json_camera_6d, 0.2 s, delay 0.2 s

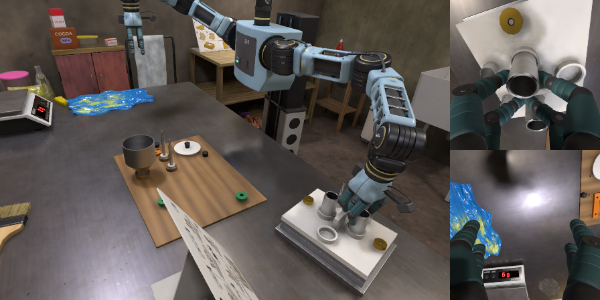R -363 -418 1109, -3 85 53, 34 50 -79, 112, tips 19 -66 131, 19 66 131, -19 66 131, -19 -66 131. L 313 152 658, -8 76 64, -89 23 -39, 27, tips 18 20 129, 19 -24 130, -19 -4 130, -19 5 130. Base. Camera 578, 4 -85 -53
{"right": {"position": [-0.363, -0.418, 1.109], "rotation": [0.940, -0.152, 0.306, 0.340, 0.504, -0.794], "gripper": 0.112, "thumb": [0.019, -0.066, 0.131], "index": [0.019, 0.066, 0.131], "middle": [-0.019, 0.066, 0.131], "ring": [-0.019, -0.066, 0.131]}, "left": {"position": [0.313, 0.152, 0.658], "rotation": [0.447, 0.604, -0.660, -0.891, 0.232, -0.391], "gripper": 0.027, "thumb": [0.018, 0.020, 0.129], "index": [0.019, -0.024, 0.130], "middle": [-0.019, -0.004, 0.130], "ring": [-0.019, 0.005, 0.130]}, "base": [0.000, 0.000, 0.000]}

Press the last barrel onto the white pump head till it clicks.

{"right": {"position": [-0.362, -0.416, 1.105], "rotation": [0.940, -0.152, 0.305, 0.339, 0.507, -0.792], "gripper": 0.112, "thumb": [0.019, -0.066, 0.131], "index": [0.019, 0.066, 0.131], "middle": [-0.019, 0.066, 0.131], "ring": [-0.019, -0.066, 0.131]}, "left": {"position": [0.313, 0.157, 0.656], "rotation": [0.447, 0.603, -0.661, -0.891, 0.233, -0.390], "gripper": 0.012, "thumb": [0.018, -0.010, 0.115], "index": [0.019, 0.022, 0.102], "middle": [-0.019, 0.036, 0.094], "ring": [-0.019, -0.036, 0.094]}, "base": [0.000, 0.000, 0.000]}
